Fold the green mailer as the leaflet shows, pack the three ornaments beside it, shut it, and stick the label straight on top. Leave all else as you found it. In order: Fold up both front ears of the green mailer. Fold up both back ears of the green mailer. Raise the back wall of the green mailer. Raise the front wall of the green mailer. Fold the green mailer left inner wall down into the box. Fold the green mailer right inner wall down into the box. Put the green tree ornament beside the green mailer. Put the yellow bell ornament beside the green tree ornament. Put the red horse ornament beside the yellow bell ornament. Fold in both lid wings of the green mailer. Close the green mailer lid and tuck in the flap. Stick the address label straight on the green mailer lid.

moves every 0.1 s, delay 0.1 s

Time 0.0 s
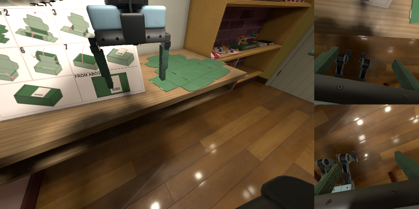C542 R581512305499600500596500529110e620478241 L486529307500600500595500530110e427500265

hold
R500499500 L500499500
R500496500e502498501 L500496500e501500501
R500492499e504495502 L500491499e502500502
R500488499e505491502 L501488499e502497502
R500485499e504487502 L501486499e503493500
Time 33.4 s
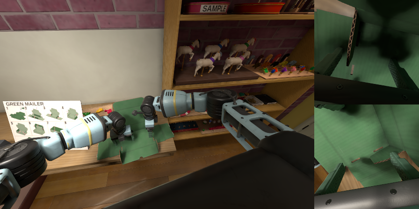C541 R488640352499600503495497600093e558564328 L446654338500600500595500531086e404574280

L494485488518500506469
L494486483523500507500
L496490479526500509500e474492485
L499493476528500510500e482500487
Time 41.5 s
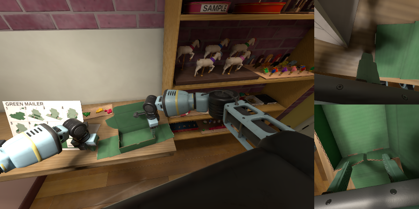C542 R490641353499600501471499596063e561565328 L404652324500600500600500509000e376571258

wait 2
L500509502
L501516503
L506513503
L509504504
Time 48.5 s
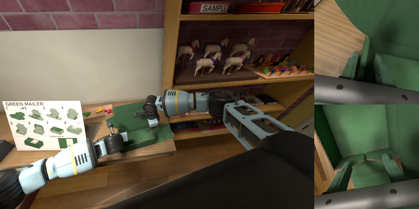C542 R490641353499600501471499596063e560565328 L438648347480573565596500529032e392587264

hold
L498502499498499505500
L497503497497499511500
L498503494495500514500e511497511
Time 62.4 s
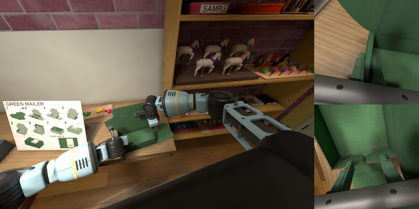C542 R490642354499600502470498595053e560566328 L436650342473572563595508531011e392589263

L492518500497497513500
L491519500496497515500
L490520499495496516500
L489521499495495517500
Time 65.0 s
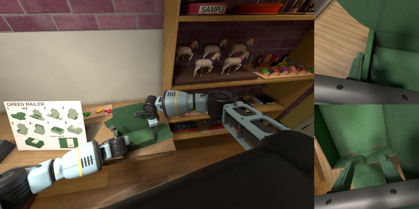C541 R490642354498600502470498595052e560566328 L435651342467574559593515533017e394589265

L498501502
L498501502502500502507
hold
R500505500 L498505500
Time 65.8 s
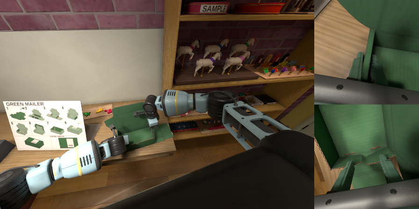C542 R490642355498600502471498596052e559566328 L435651343469574560594514531016e394589265

hold
hold
L490531498
L489540497e507515494
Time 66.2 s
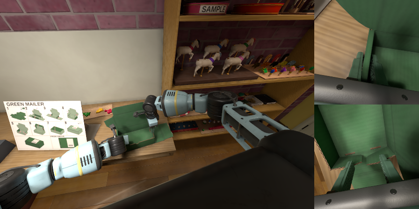C542 R490642355498600502471497596052e559566328 L435651344469573560594515531016e394589265

R499501502500500500500 L499502502500500500508
hold
hold
L498500503503500503508
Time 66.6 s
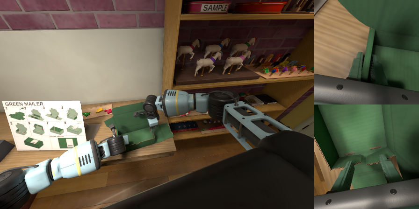C542 R490641354498600502471498596053e561566327 L436651342470576558594514530016e394589264

R499502501500500500500
hold
R500505499 L499505500
R503511496498500499500 L496511500503500503500
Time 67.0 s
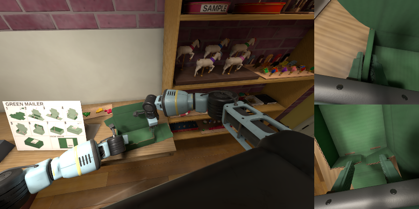C542 R490641355498600503471497596053e560566327 L435651343470574560594514530016e394589264

R504516493497500498500 L493518500504500504500
R504516493 L492519499504500504500
R503515493497500498500
hold
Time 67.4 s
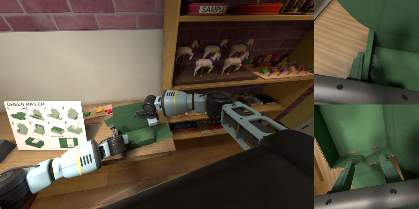C542 R489642356498600502471497596052e559567328 L434652345470573561594514530016e394589265

R503515493
L492521498
L490532496
L488542494
R499501502500500500500 L499502502500500500500e500500500
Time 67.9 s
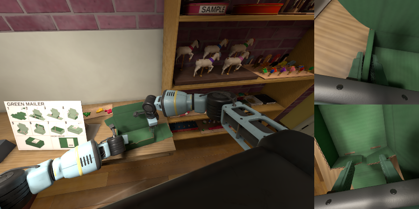C541 R489642356498600503471497596052e558567328 L434652345470573561594513530017e394590265

hold
R499502503
R500503501500500500500 L498501502503501503508
hold
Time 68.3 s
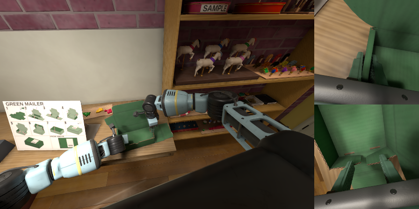C542 R490641355499600503471497596052e560566327 L435651344471575560595513530016e394589264

hold
R501507498498500499500 L496507499501500505500
R502510496 L494511498501500509500
R503513494497500499500 L491515498501499511500
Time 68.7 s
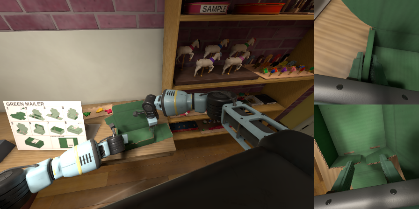C542 R489642356499600503471497596053e559566327 L434652345470574560595515528016e394589265

R504516493496500498500 L488518498502499512500
R504516493 L488519498502498511508
hold
L489519498502496507508
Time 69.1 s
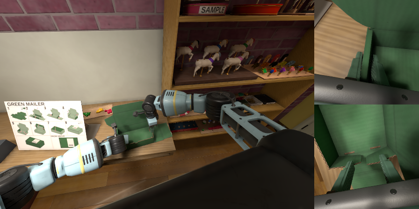C542 R489643357498600503471497596052e558567328 L433652346467572561594522525019e395589267

hold
hold
hold
hold
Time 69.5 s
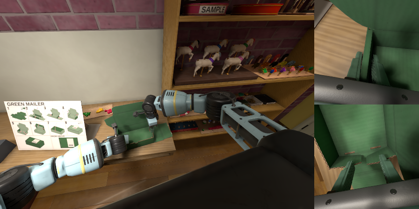C541 R489643356499600503471497596051e558567328 L433652346466572560594523526020e395589267

hold
hold
hold
R504512494496500498497 L489518498503497505500
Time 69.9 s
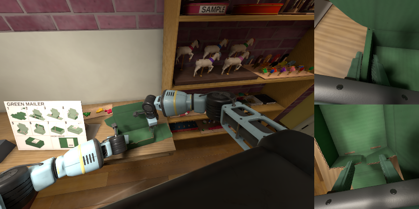C542 R489642356499600503471497596051e558567328 L433652346466572560594523526020e395589267

R505496492496501498500 L492514499504497502500
R508480491496505498500 L495510501504497500500
R518478496496523500497 L496509501504498500500
R532488503495542500500e531493498
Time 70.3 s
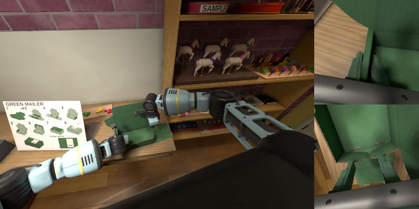C542 R492637353500600500478500597045e561565328 L434651345467572561594520527019e395589265

R540503505494551500497e535500495
R541511509495552500500e535505492 L497509501
R544525515498551499497e531510490
R545535522501548497500e525513490 L497509501503500502508
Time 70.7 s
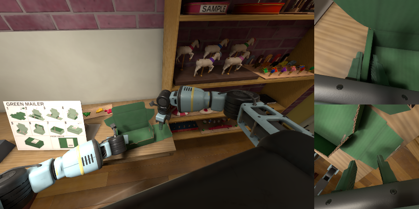C542 R509638356497600494550506586039e576565326 L434652345467572561594519528018e395590265

R540538521502539496497e516514492
R531532518503528497500e508512494
R517518511502515498497
R505508504
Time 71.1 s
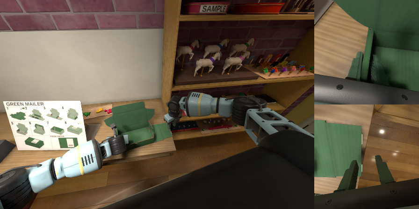C542 R525651364500600499587501550033e584570323 L434652345467572561594519528018e395590265

R499504500500500499497
hold
R500503500499500500497
hold
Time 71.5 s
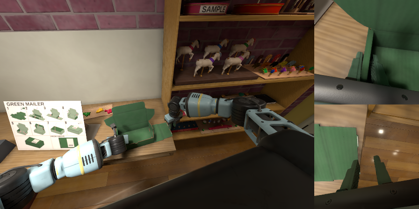C542 R526652365500600500587500548027e583570323 L434652345467572561594519528018e395590265

R500502500500500500497
R499502500
R499502500500500500497
hold
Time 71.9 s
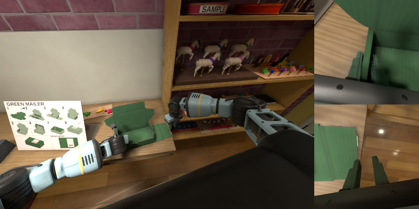C542 R526652365500600500588500548021e584570322 L434652345467572561594519528018e395590265

R500502500499500500497
hold
R500502501500500500497
hold
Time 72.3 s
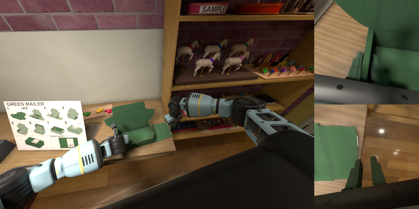C542 R526652364500600499588500548015e584570322 L434652345467572561594519528018e395590265

R500502501500500500497
hold
R499501500499500499497
hold
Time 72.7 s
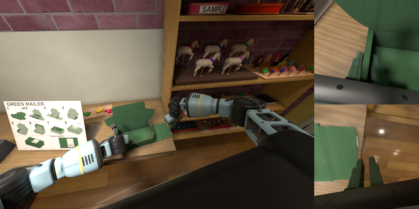C542 R526652365500600500588500548007e584570322 L434652345467572561594519529018e395590265

R499501501500500500497
hold
R500504502
R499511504500499500500
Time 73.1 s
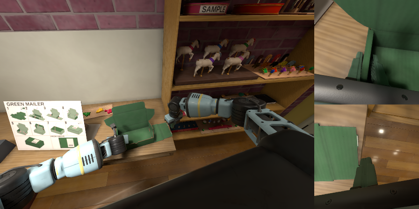C542 R526652365500600500588500548000e583570322 L434652345467572561594519529018e395590265

R498517506
R494514504
R490508500
R491505499
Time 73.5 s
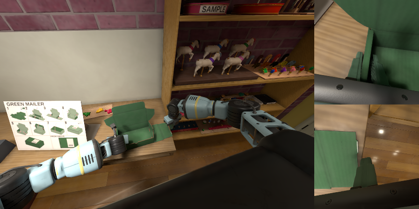C542 R524657366500600500587500549000e580573323 L433652345467572561594519529018e395590265

R493504499501499502500
R492499499508499507500
R492494498514501513500
R492489498517503520500
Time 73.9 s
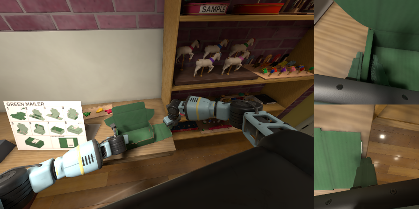C542 R523657366495600508587500549000e582573322 L434652345467572561594519528018e395590265

R489485497514505524500e541498482
R486484494503510526500e531498485
R482483492493513526500
R477482490488511525500
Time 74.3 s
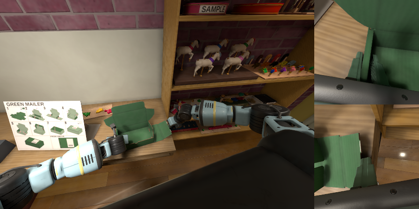C542 R520650365466591524589523539000e598572315 L433652345467572561594519528018e395590265

R476482490488507523500
R484489494493504514500
hold
L497509501
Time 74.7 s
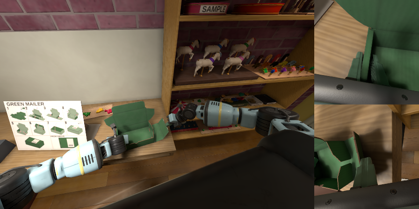C542 R514644362446582519583549525000e603573311 L434652345467572561594519528018e395590265

hold
R497499500500499500540
R492490501501500498540
R484482500501500497540
R476481498502501499526
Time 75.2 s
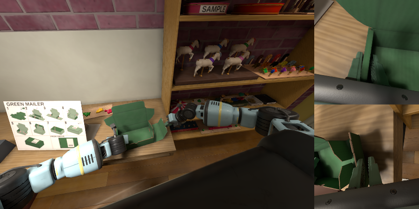C542 R513643362446582519583549526017e603573312 L433652345467572561594519529018e395590265

R470485495502501501500
R467490494503502503500
R466494493504503504500
R467502493505504505500e484512504
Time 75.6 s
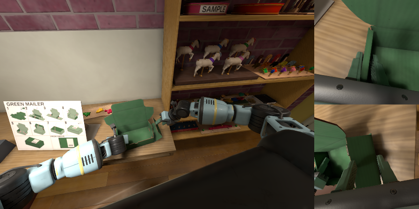C542 R501636360446581523584548526042e598573315 L433652345467572561594519529018e395590265

R469509494508505503500
R474516496512505496500
R479518499515505488500
R485519503517504480500
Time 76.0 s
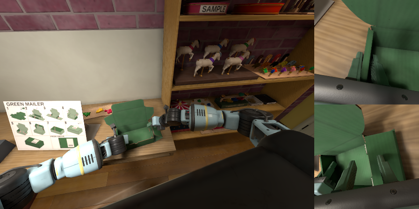C542 R488639357447577536585546527043e589580316 L433652345467572561594519529018e395590265

R489526508517502475500
R489533514514501479500
R490539519511500483500e461512501
R499503504499500500500e501500500 L499503504499500500500
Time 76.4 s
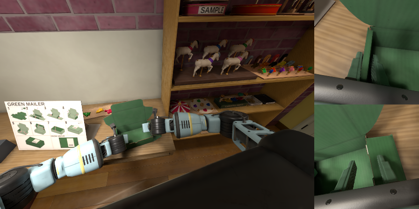C541 R484641359475577559595509529043e572585321 L432652347465572560593519531019e395590267

R498502504497499504500
R497501503497499505500
R496501503 L498503505
hold
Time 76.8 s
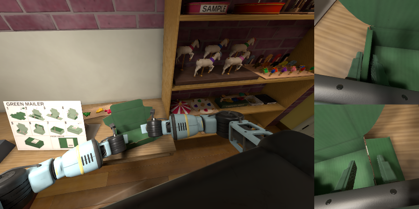C542 R485641358479576561596504528043e571585319 L433651344466573559593518531018e395590265

hold
R502498495 L499507502
R506489488498499500500 L499512502
R517485493490497499500 L499514501
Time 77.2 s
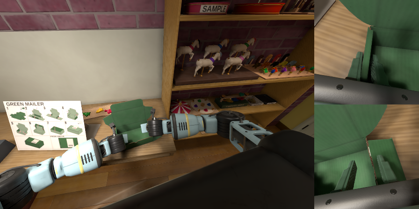C542 R484640358477576561596506529043e572585319 L433652345467573559594518530018e395589265

R527485505480495499500 L499515501
R537489516474494501500
R542495521473493503500e536473499
R540499521480495505500
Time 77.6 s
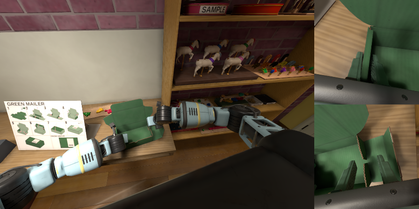C542 R495633359474588539594514532043e584577321 L432652346467573560594518530018e395590266

R533502518489497505500
R521506510494499503500 L500515501501500501508
R508503506498500502500
hold
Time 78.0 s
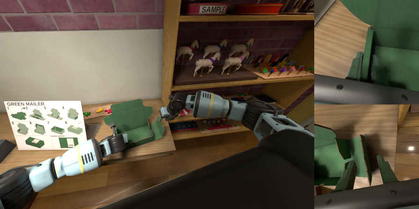C542 R509633365465592519590527533043e594572318 L432652346467573560594518530018e395590266

hold
hold
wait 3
R500502503
hold
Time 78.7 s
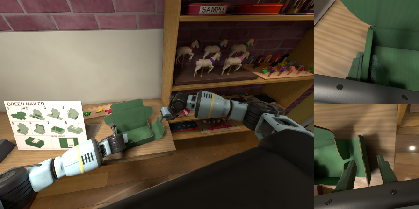C542 R509633365465592520590528533043e595572318 L432652346467573560594518530018e395590266

hold
hold
R505505504495500511500
R511509506490500522500
R514515507488501528500
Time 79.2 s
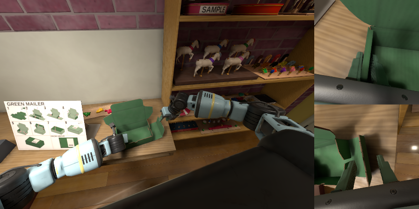C542 R510634366459590517588534532043e597573316 L433652346467573560594517530018e396590266

R510521507489501528500
R503530505491501523500
R495533501494500516500
R486527497497500510500
